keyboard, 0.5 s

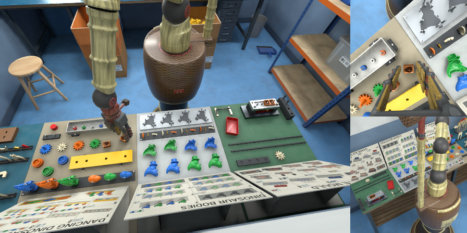R -240 755 408, 1 100 1, 90 -1 -44, 48. Base. Camera 800, 2 83 56, 100 -2 0

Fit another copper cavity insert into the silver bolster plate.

> f12
